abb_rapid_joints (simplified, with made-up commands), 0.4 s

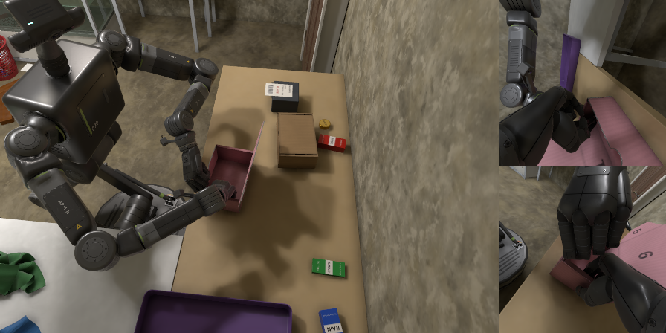R joints 69 35 -73 86 98 -66 -53, 481 -85 40, 1 1 -100, -6 100 0, 4, tips 15 39 123, 20 57 125, 5 57 125, -12 58 120, -28 57 109. L joints 64 25 -79 118 30 -61 -8, 438 -55 89, 64 2 -77, -3 100 0, 0, tips 18 -36 105, 19 -56 107, 6 -44 73, -10 -40 65, -21 -39 59. Torso joints 269. Base. Camera 715 -625 1053, -14 57 -81, 97 25 1
T_ROB_R: MoveAbsJ [68.8,35.5,-72.7,85.9,98.4,-65.8,-52.6], v10, fine, tool0;
T_ROB_R: g_MoveTo 3.6;
T_ROB_R: Set_thumb [14.6,38.8,123.2];
T_ROB_R: Set_index [19.7,57.3,124.5];
T_ROB_R: Set_middle [4.8,57.5,124.7];
T_ROB_R: Set_ring [-11.7,58.3,119.9];
T_ROB_R: Set_little [-28.4,56.9,109.0];
T_ROB_L: MoveAbsJ [64.3,25.2,-78.7,118.4,30.5,-61.4,-7.6], v10, fine, tool0;
T_ROB_L: g_MoveTo 0.0;
T_ROB_L: Set_thumb [17.6,-36.4,105.2];
T_ROB_L: Set_index [18.9,-55.6,106.5];
T_ROB_L: Set_middle [6.3,-43.8,73.4];
T_ROB_L: Set_ring [-9.8,-40.1,65.0];
T_ROB_L: Set_little [-21.5,-39.3,58.8];
Set_torso [269.5];
Set_base [0.0,0.0,0.0];

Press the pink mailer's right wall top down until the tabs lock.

T_ROB_R: MoveAbsJ [68.3,35.3,-73.1,85.4,98.1,-65.5,-52.9], v10, fine, tool0;
T_ROB_R: g_MoveTo 0.0;
T_ROB_R: Set_thumb [17.0,64.7,111.2];
T_ROB_R: Set_index [20.0,43.2,118.9];
T_ROB_R: Set_middle [4.9,51.2,122.3];
T_ROB_R: Set_ring [-11.7,57.8,119.7];
T_ROB_R: Set_little [-28.2,56.4,108.6];
T_ROB_L: MoveAbsJ [62.1,23.9,-79.9,115.8,27.5,-59.4,-7.7], v60, fine, tool0;
T_ROB_L: Set_thumb [17.7,-37.3,106.2];
T_ROB_L: Set_index [18.5,-56.4,107.2];
T_ROB_L: Set_middle [6.3,-43.8,74.4];
T_ROB_L: Set_ring [-10.3,-40.1,65.9];
T_ROB_L: Set_little [-21.4,-39.2,59.9];
Set_base [-0.1,0.0,0.0];
